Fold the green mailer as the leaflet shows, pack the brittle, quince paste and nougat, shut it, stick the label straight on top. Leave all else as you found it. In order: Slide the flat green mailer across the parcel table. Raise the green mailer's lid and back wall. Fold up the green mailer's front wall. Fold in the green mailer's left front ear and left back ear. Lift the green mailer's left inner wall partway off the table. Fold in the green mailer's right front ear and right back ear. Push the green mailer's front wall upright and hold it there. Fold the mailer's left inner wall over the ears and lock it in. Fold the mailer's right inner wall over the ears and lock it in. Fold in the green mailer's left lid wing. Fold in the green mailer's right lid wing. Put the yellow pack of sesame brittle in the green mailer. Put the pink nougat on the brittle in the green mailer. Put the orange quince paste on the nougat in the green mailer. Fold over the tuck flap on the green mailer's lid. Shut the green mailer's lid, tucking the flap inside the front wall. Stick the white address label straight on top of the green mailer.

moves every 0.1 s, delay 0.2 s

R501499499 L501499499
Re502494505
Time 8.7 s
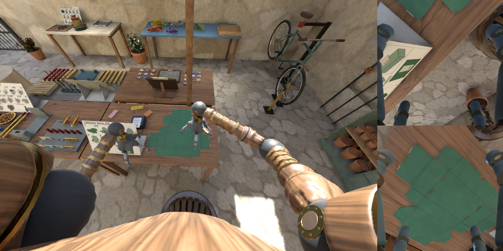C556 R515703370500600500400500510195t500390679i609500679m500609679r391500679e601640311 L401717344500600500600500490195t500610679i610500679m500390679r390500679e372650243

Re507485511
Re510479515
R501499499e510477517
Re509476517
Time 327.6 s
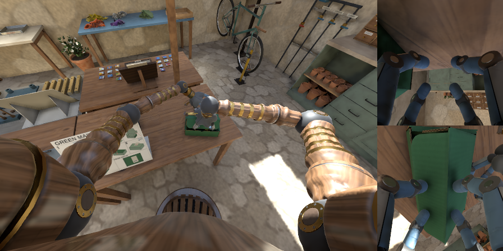C556 R525666373502592539574472561068t500456679i544500679m500544679r456500679e624602323 L539691425572569495455551573059t500540679i539500679m500461679r461500679e428618346

R500502500502500500500i499500500 L507503494
R500504501506500500500
R500506501507500500500
R500506501507499500500
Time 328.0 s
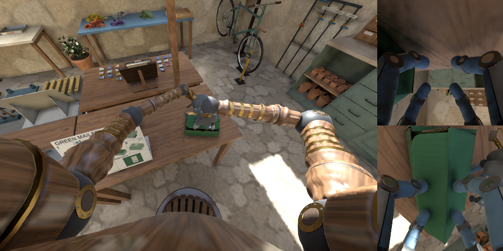C556 R525666373502592540574472561068t500456679i544500679m500544679r456500679e624603322 L543694422574567494458553574059t500540679i539500679m500461679r461500679e430621345

R500506502506499500500
R500507502505500500500
R499505501
R499502501
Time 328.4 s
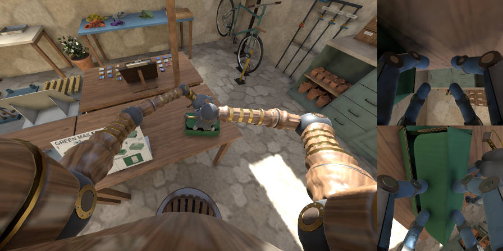C556 R525669375502587548574466558068t500456679i543500679m500544679r456500679e625605321 L544693422574567494458552574059t500540679i539500679m500461679r461500679e430621345

hold
hold
R500500499501500500500r501501500
hold
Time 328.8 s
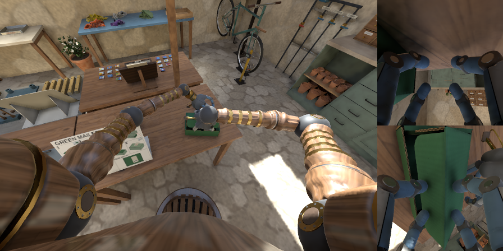C556 R525670375503586550574464557068t500456679i543500679m500544679r455500679e625606320 L544694422574567494458552574059t500540679i539500679m500461679r461500679e430621345

L499499499
Rr501501500 L498499499
Rm499500499r502501500
hold
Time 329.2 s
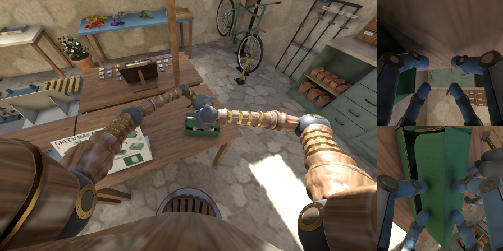C556 R525670375503586551574464557068t500456679i543500679m501544679r455500679e625606320 L543694422574567494458552574059t500540679i539500679m500461679r461500679e430621345

hold
R500504500503499500500
R500509499507499500500e501503497
R499511497508499499500
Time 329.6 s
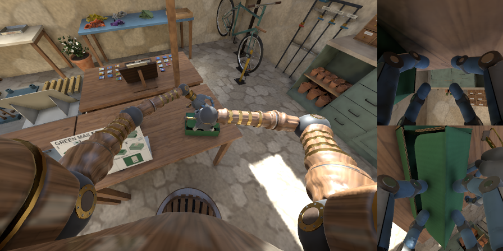C556 R525670375503586551574464557068t500456679i543500679m500544678r456500679e625606320 L543694422574567494458552574059t500540679i539500679m500461679r461500679e430621345

R499510496508499499500
R499510494507499500500
R499510493506500500500i500499500
R499509492501500500500i500499500m500499501r502501499 L500499498i501499501
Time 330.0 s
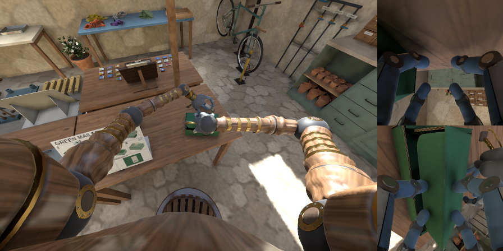C556 R525674374503580560573457553068t500456679i544501679m500544678r456500679e625608319 L543694422574567494458552574059t500540679i539500679m500461679r461500679e430621345

R499508491496500500500r502501499
R499507490491500501500i499498500m498498500e501498501
R499506491488500501500i498497499
R499506493488499500500m498497499r501500500
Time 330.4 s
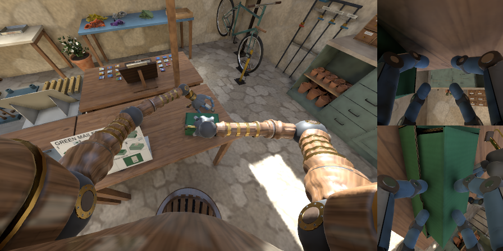C556 R525678371503580559573458553070t500456679i545501679m501545680r456500679e625612317 L543694422574567494458552574059t500540679i540500679m500461679r461500679e430621345

R499506494491499500500i498498499m498497499r499499500
R499507495494500501500 Li499500499
R500508496i498499500
R500508496498500500500
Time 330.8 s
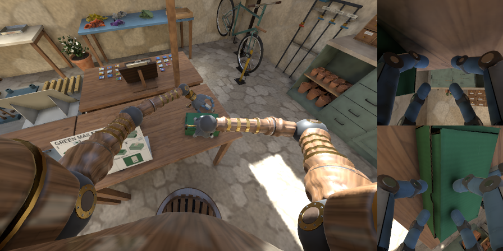C556 R525681368502588547573467560068t500456679i544500679m500544679r457500679e625611318 L543693422574567494458552574059t500540679i540500679m500461679r461500679e430621344

R500508496498500500500i499501500
R500508497498500500500e498500501
R500508497498500500500
Li501500500
